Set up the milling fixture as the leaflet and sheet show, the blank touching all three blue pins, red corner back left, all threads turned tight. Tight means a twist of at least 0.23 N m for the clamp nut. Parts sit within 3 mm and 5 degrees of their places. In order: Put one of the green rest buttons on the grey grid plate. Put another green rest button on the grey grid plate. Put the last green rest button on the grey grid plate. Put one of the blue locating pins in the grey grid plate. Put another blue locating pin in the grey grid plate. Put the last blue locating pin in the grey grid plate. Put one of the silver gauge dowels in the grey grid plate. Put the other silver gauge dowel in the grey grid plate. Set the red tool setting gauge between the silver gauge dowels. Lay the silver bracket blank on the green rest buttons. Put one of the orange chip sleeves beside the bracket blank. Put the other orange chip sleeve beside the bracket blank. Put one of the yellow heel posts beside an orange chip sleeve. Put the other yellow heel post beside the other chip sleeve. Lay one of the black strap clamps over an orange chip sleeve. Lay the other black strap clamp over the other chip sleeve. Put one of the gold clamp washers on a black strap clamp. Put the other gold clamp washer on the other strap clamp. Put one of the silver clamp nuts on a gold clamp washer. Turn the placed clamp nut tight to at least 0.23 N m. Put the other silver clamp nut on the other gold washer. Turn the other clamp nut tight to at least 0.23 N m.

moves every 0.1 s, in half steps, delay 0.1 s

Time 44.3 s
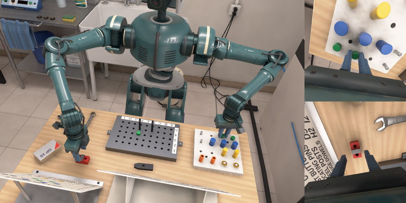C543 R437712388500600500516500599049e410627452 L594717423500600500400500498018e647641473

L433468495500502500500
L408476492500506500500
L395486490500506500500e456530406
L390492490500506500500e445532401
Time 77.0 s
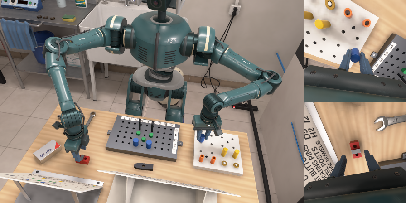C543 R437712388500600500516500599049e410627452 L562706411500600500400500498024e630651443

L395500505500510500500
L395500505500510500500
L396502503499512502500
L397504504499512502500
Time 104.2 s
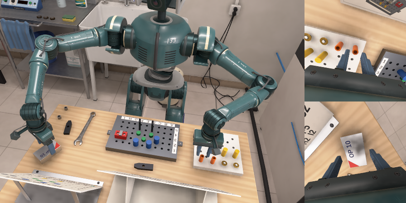C543 R398717397500600500421500562077e395634467 L564708391500600500401500515031e624650436

R500528500e505508493
R500514500e502504497
hold
hold
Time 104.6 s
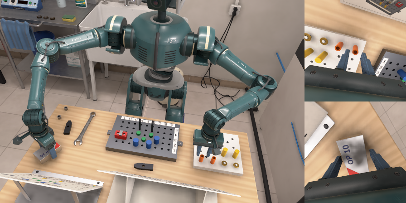C543 R398723397500600500422500562077e396637466 L564708391500600500401500515031e624650436

R502500501500500500460
R500500500500500500460
R500500500500500500460
R500500500500500500460
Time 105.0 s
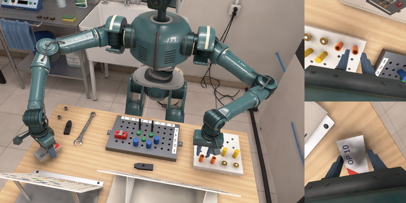C543 R398723397500600500422500562063e396636466 L564708391500600500401500515031e624650436

R500500500500500500460
R500500500500500500490
R500496500500500500490
R500482500500500500490
R507464500500502500500
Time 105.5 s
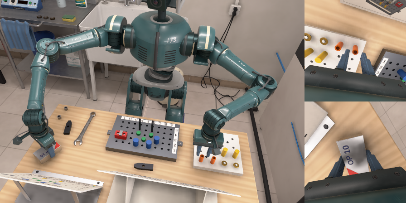C543 R398723397500600500422500562056e396636466 L564708391500600500401500515031e624650436

R538452505500510500500
R571452513500520500500
R592462518500526500500
R601470519500530500500
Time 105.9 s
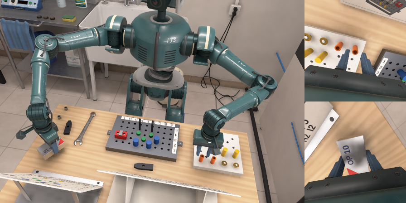C543 R405715398500600500427499568056e395632468 L564708390500600500401500515031e624650436

R606474520500530500500e512470489
R607476521500530500500
R606480523501532498500
R607482521499532497500
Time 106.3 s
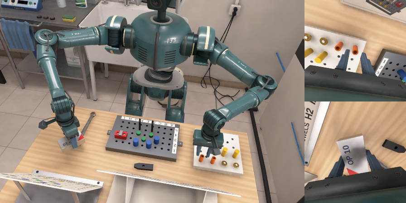C543 R427710403499600500443499582056e397626466 L564708391500600500401500515031e624650436

R608482519498532499500
R607484521500532500500e538476463
R607486521500532500500e546476459
R607486521500532500500e552480456
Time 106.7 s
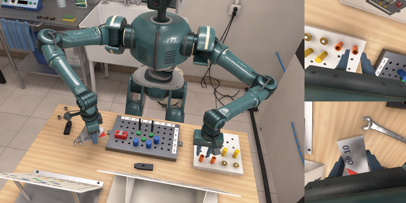C543 R450707407499600500464500593056e403622459 L564708390500600500401500515031e624650436

R606486520500530500500e554484457
R607488521501530498500e562486456
R607492521499532497500e566488458
R607492521498532499500e572488460
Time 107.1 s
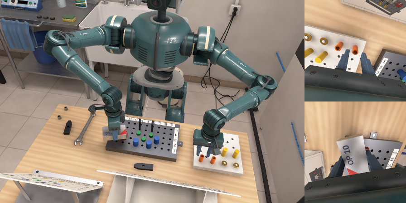C543 R476704412500600501489499599056e419618447 L564708390500600500401500515031e624650436

R604496519500530500500e575490462
R597500518500528500500
R573508514500522500500
R548510509498514499500
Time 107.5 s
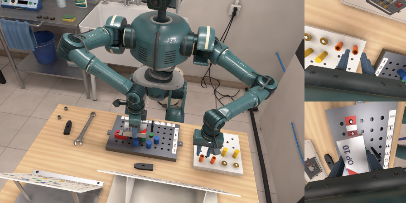C543 R495704416499600500508500600056e432617441 L564708390500600500401500515031e624650436

R522506503498508499500
R506500502
hold
hold
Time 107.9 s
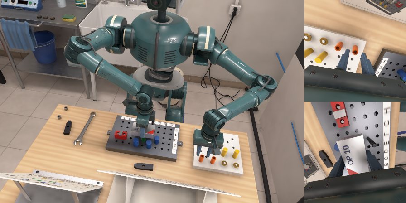C543 R502706418500600500516500599056e437618439 L564708390500600500401500515031e624650436

R500502500
R500508500
R500520500
R500526500
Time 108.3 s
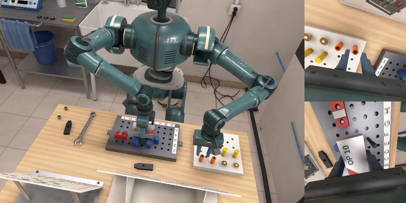C543 R502708417500600500515500599056e437619439 L564708391500600500401500515031e624650436

R500522500
R501514498500502500500
R502508497
R505502493
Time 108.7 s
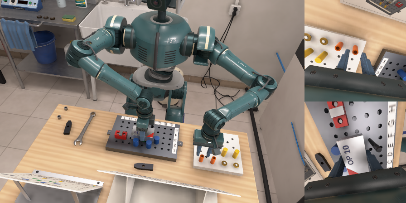C543 R502712417500600500516500599056e438621438 L564708390500600500401500515031e624650436

hold
hold
hold
L500516500
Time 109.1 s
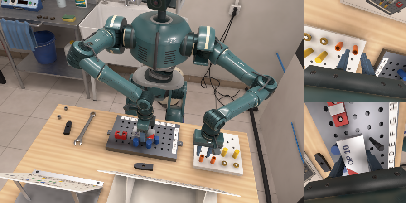C543 R502713417500600500516500599056e439622438 L564708391500600500401500515031e624650436

L499532497
L501538498
L500532500
L500520500
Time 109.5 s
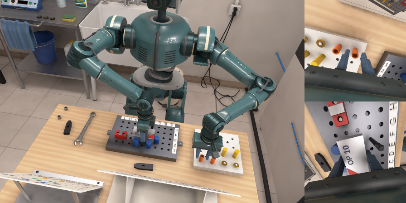C543 R502713417500600500516500599056e439622438 L564713390500600500401500515031e623652436

hold
hold
R500502500500500500510 L500498500500500500469
hold
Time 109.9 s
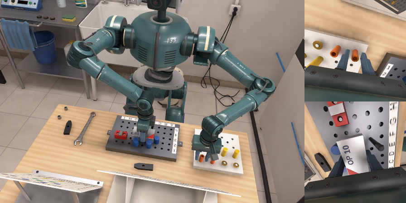C543 R502713417500600500516500599056e439622438 L563716390500600500401500515031e623653436

R500502500 L500500500
hold
hold
hold
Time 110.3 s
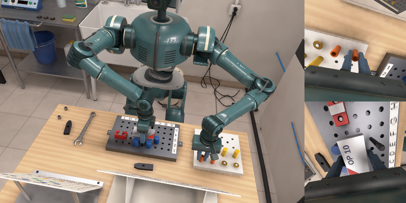C543 R502713416500600500516500599066e439622438 L564716390500600500401500515017e623653436

R500496500
R500480500
R499460502 L500498500
R492440502500502500500 L500482500
R479426505500508500497 L496466502
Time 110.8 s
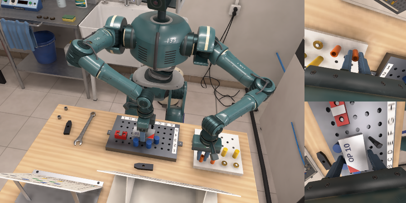C543 R502709417500600500516500599066e438620438 L564716390500600500401500515017e623653436

R453430511500520500500 L474456516
R428446516500530500500e436458543 L448456532
R413466517500536500500e427468549 L426460544
R410484518500538500496e426482551 L414466550
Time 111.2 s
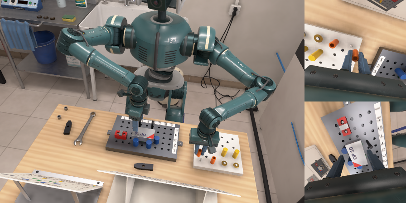C543 R490694419500600499533501595063e424610448 L556706395500600500401500515017e620651433

R410498518501540498500e427494552 L410470552
R408506517502540501500 L409474554
R407512518502538501500 L409476554
R410516518500538500496 L409476554
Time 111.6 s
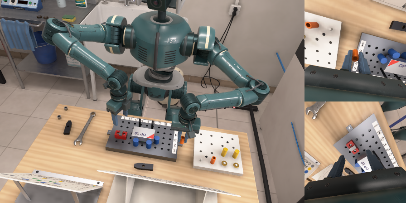C543 R473693422500600500556500583059e412609456 L540701405500600500401501515017e611650427

R410518518500538500500e433528561 L408478555
R410520518500538500500e438538562 L406480554
R410526518500538500500e440548565 L407482553
R411528516502538501496e448548564 L409484554
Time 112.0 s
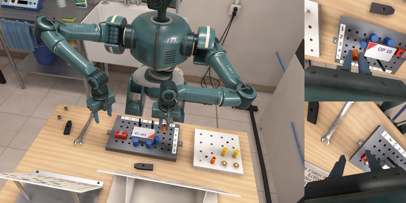C543 R454697425500600500577500564055e398615469 L520696416500600500401501515017e594650419

R411530516502538501500e454552566 L412488553
R408530517499538502500e458554571 L417492549
R408534517499538502500e467542569 L437500539
R408538517500538500496e477538562 L457506526
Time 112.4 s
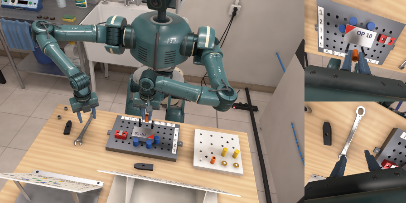C543 R434703429500600500592500540051e387626484 L501693427501600500401501515017e575650416

R414542516500538500500e482532558 L480506511
R416544515500536500500e486528551
R436542512500526500500e492524533 L500500500
R458534508500516500500
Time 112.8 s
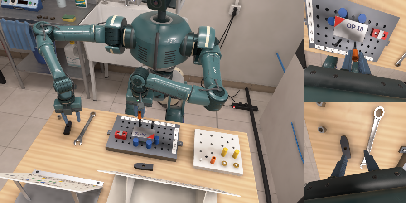C543 R413713433500600500599500510047e382634498 L496694431500600500401500515017e569650416

R482518502499508502500
hold
hold
L501504498
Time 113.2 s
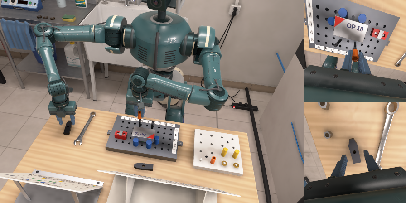C543 R409717433500600500600500505047e382635499 L496694431500600500401500515017e569650416

L501508498
L501510498
L501512498
L500518500
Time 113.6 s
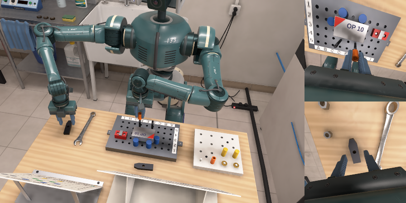C543 R409717433500600500600500505047e382635499 L496696430500600500401500515017e569651416

L500526500
L500538500
L500550500
L500556500
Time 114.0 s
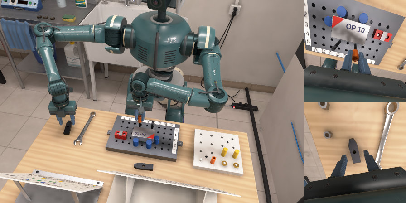C543 R410717433500600500600500505047e382635499 L496701430500600500401500515017e570653417

L500554500
L500542500
L500528500
L500518500
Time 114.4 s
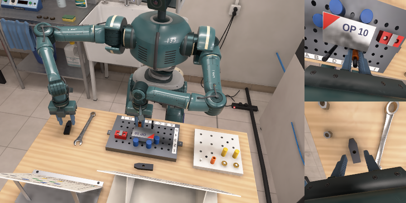C543 R410717433500600500600500505047e382635499 L496712430500600500401500515017e570659418

L500512500
hold
hold
L500504500500500500510
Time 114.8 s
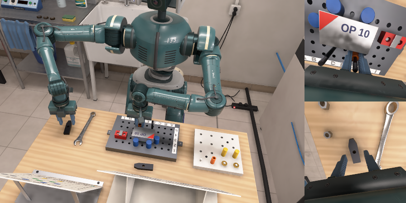C543 R410716433500600500600500505047e382635499 L496714431500600500401500515017e570660418

hold
hold
hold
L500496500
L500482500
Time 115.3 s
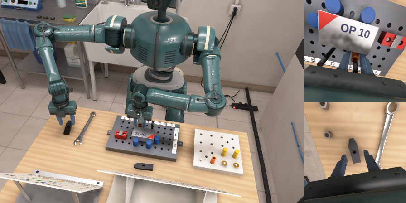C543 R410717433500600500600500505047e382635499 L496715431500600500401500515027e570660418

L501462498
L504440498
L508424496
L524414487
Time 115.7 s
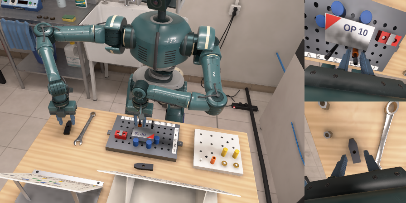C543 R410717433500600500600500505047e382635499 L496707430500600500401500515027e570656417

L543410476500498500500
L564422467500496500500e561446496
L576436460501496498503e582434501
L584454456501496498500e588448510
